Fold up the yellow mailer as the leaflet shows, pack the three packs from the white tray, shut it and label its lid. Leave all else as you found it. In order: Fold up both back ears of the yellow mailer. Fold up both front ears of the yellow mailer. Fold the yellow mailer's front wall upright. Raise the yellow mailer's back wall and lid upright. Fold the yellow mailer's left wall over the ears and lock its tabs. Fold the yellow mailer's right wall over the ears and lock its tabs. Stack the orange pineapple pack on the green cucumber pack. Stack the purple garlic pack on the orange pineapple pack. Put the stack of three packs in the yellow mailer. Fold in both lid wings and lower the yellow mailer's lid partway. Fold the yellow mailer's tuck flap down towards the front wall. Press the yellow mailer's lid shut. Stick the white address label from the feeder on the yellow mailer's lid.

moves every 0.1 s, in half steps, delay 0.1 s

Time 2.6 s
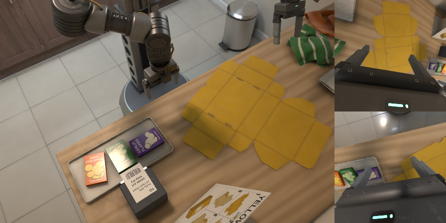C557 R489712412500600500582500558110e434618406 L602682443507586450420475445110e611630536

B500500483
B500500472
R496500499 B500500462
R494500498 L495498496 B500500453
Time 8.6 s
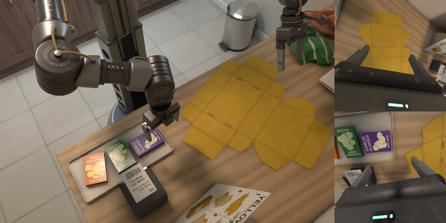C557 R497712371500600500571500570110e446618356 L603682421515586452430475433110e596630517

R496500499 B500500543
L497498497 B500500536
B500500528
R498500499 B500500520
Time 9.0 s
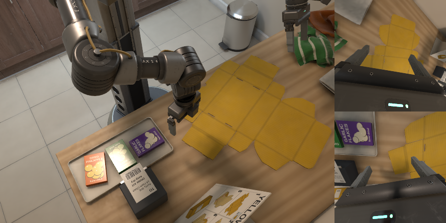C557 R511712377500600500563500578110e459618356 L611682438521586454438475426110e594630530

L499500497 B500500511
R496500499
hold
hold
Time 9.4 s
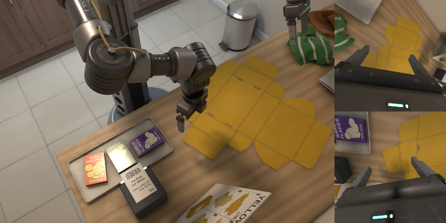C557 R515712380500600500560500580110e465618356 L613682444522586455441475423110e593630535

hold
hold
hold
L500502500
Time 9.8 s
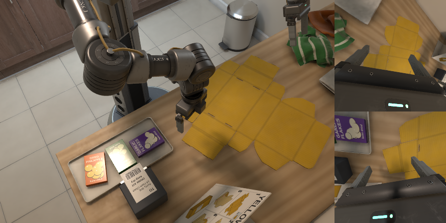C557 R515712379500600500560500580110e465618356 L613682444523586455441475423110e593630535

Re501502498 L498506499e500508500
R498498499 L498514499e500514500
Re497508497 L500520500e500520500
Re499510497 L502524501e500524500
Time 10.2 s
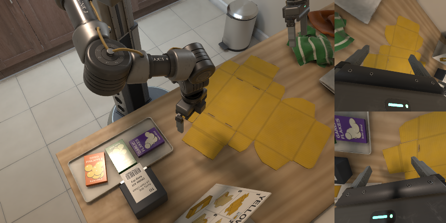C557 R515711379500600500560500580110e464619356 L613684444523586455441475423110e593632535

Re500512496 L500528500e500530500
R502498501e500512496 L500532500e500534500
Re500514496 L500536500e500538500
Re498514495 L500540500e500540500
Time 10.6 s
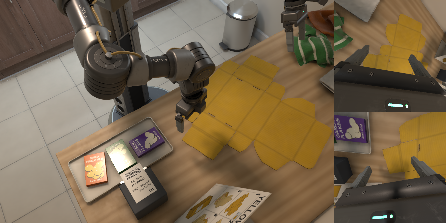C557 R515711379500600500560500580110e464621355 L613690444522586455441475423110e593637535

Re498516495 L500542500e500542500
Re497516497 L500542500e500542500
Re499516497 L499542502e499542502
Re499514497 L499542502e499540502
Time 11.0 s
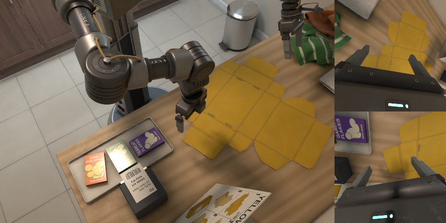C557 R515711379500600500560500580110e464625354 L613699444522586455441475423110e593646535

Re499514497 L500542500e500540500
Re499516497 L500538500e500540500
Re498514499 L500534500e501538498
Re498514499 L498530499e503534499
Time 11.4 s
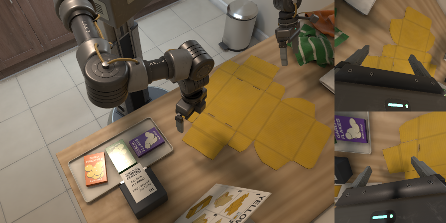C557 R515711379500600500560500580110e463628354 L613707444522586455441475423110e593655535

R500500500 L498526499e501528498
Re500510500 L500520500e500520500
L500514500e500514500
R497504501 L499510502
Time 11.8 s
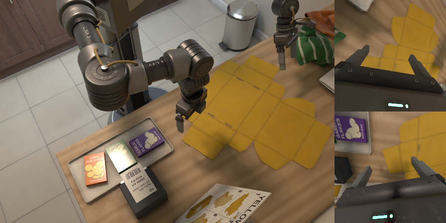C557 R515711379500600500560500580110e463631354 L613713443522586455441475423110e593662535

hold
R500500500
R500500500
hold
hold
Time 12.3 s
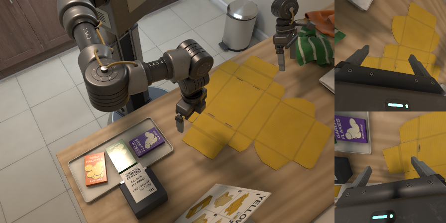C557 R515711379500600500560500580110e463631354 L613714444523586455441475423110e593662535

R521506495499466497460e514470507 L481522489510500502460e500488470
R541508492498430495460e530440517 L463546478519502505460e499476440
R552508487496416494460e535444521 L475562476523502506460e494478430
R551510485494414493460e533470521 L500572483524502505460
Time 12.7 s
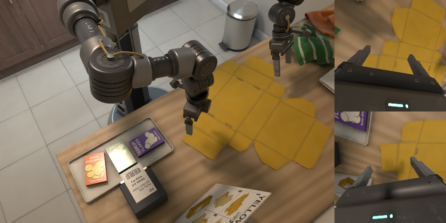C557 R522713378503600499524500597091e468622357 L609722440520591464441482421090e592659525

R550510486494416493460 L513576488524502505460
R551508489491416495460 L516568491521502506460
R551508489491414495473 L510542495514500503500
R549508488489416494500
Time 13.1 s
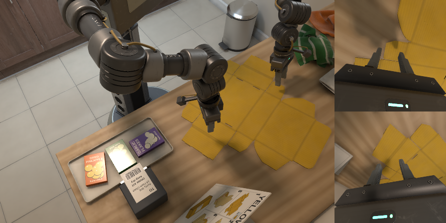C557 R531715375507600497470505595041e473621359 L611735438516596478440491420040e589660514

R549510488489416496500 L500500500
R549510488487416495500
R549512488487416495500
R547516488486416497500
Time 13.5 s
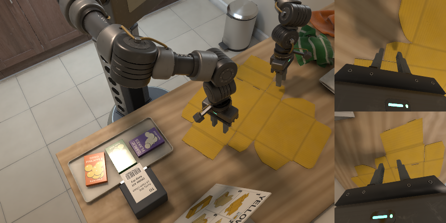C557 R542717373513599495420513559036e479621363 L611736438517596478441492420036e588660512

R545522487484416498500
R543526486482416497500e530502524
R536532488482416497500e522514517 L499500502
R529536490482416497500e515528510
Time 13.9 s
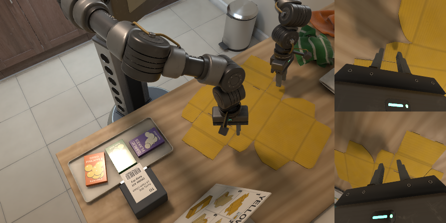C557 R552722370517598493402517500036e485622368 L611736438517596478441492420036e588660512

R521544489481416499500e507538503
R518544487479418499500e506538502
R515548488479418499500e504542501
R514544490479422499500e501544498
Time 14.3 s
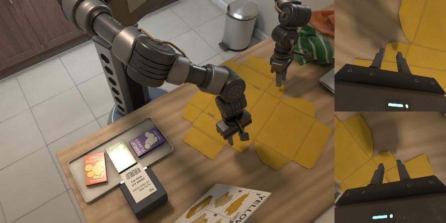C557 R557733367523597492425512435036e488631370 L611736438517596478441492420036e588660512

R510526495485452499500e500528500
R503510497494482500500
hold
hold
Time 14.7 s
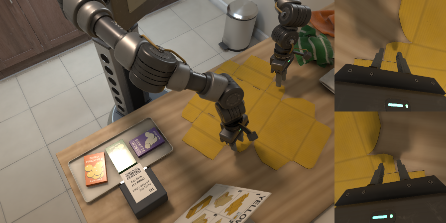C557 R558736366525596491441508420036e489635370 L611736438517596478441492420036e588660512

R499514502 L500512500
R501526503 L500526500
R504534501 L500534500
R504530501 L502530501
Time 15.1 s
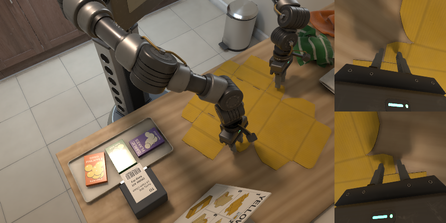C557 R558740366525596491440508420036e489638371 L611740438517596478441492420036e587662511

R501518503 L501520503
hold
hold
R505506508 L494506493
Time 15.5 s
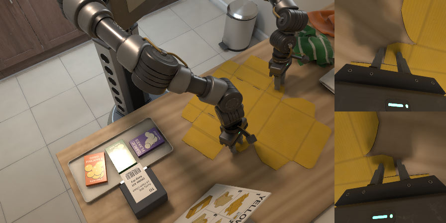C557 R558742367525596490440507420036e490640372 L612742438517596478441492420036e587663511

R509504516 L490504488
R511504517 L488504487
L493504491
hold
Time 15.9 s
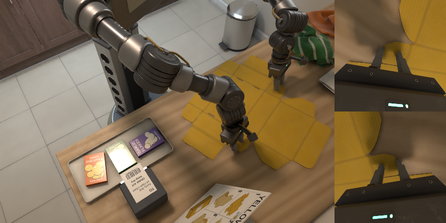C557 R559742368525596490440507420036e491640373 L611742437517596479441493420036e586663510

hold
R502494505 L496494494
R504484506503498497500 L496484494497500503500
R506472507512500492500 L495472492488500508500
R505464510520500486500 L491464490479502516500
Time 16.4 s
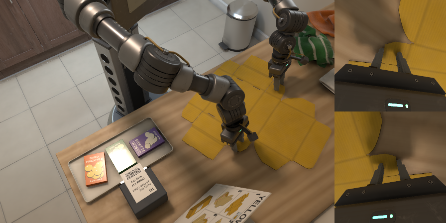C557 R560740368526596491441508420037e489638371 L611740437516596478441492420037e587662511

R508460514527500480500 L490462488473502520500
R512462519532498478500 L487462484470500523500
R516462525532498476500 L483462477468500522500
R524464534527500478500 L476462468472502519500
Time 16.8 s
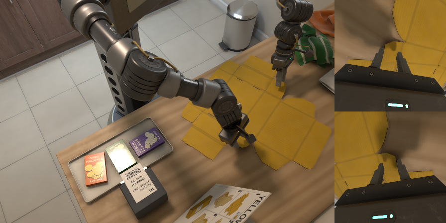C557 R561732370538592508443530424037e479637362 L609732435504592461444470423037e590662521

R537464550 L465466451485502512500
R548474567504498500500 L453476436499502504500
R553496575495498507500 L446496427505500498500
R552522573493498508500 L448520427510500495500
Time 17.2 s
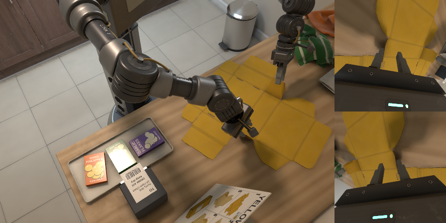C557 R566723377544589514445539426036e480635363 L604723428499589454445461426036e590660518

R550546567e566524557 L452546433
R540566553e551538551 L461566445
R530562535507500498500 L476566461496500505500
R513554522508500495500 L485552482492500505500
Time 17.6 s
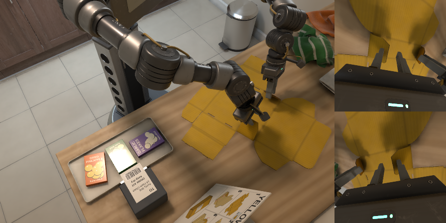C557 R577732392541591512444535425036e494641376 L593732413500591458444465425036e582664502

R501530509 L493528497492500504500
R497506501 L497506503
R492478488494500504500 L508478512506500496500
R483458477485500512500 L520458522515500488500
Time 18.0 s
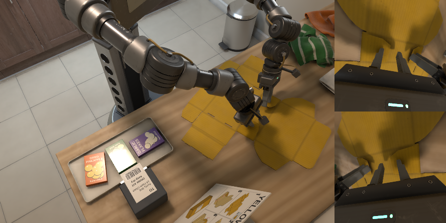C557 R577737393542589514445538426036e494643376 L592736412499589455445462426036e582666503

R478454466479500516500 L525456531521500484500
R471468464474500518500 L526468539526500482500
R467486458473500520500 L530484545528500481500
R469498457474500518500 L533496544527500480500
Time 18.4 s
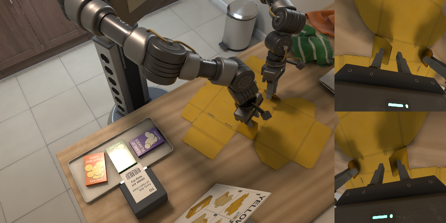C557 R572729386532595499442519421036e496633378 L597729419509595469441480421036e583657499

R480502469482500513500 L524502528518500487500
hold
hold
hold
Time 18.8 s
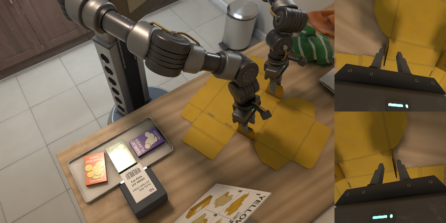C557 R569729381525596490441507420036e498632380 L601729424516596479440493420036e583655498

hold
hold
R466500517 L473498526498500499500e519498535
R431500536503502499500 L448498555497500501500e535486560
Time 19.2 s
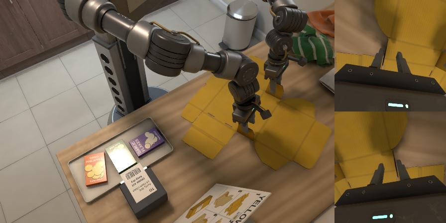C557 R568729381525596490441507420036e497631378 L601729424516596479441493420036e584655500

R414500541 L437502573e538476570
R411504538503500499500 L437504577499500502500e533468561
R412508529 L444508577e529466555
R412512525 L449514579e522484555
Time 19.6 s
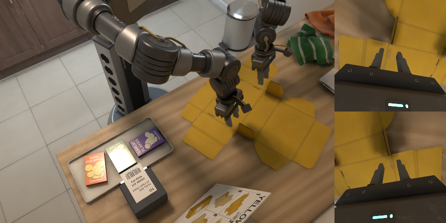C557 R553729389526596491440508420036e489629371 L589729437517596477440492420036e590651511

R411512522 L451514580e519486552
R412512525 L451512580e515488546
R409512526 L449512581e513496545
R409514526 L447514580e511506545
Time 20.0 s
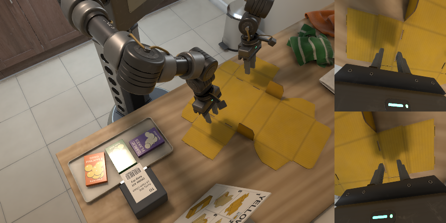C557 R532732395526596491441509420036e479629363 L578732456516596477441491420036e594647523

R416528524 L451528574
R428542522499500502500 L457542563
R457546514e486554493 L473546539502500501500
R485538507e489550496 L488540515
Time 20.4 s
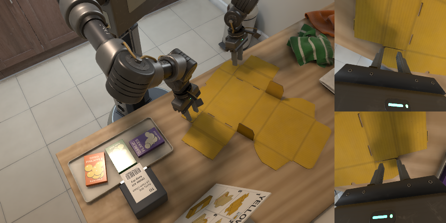C557 R515738400525596491441508420036e475637360 L568738470516596478441491420036e595653530

R502522507 L493522495
R508508512 L490506486
R510504512 L492504488500500500500
hold
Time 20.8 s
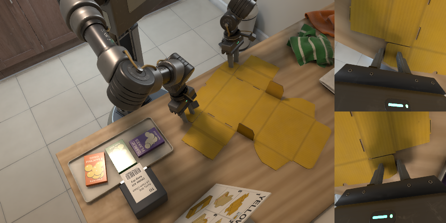C557 R515742401525596490440507420036e476640361 L566742470517596479440493420036e594655527

hold
R506504507
hold
R506496507 L500494496
R506486507503500497500 L500484496497500503500
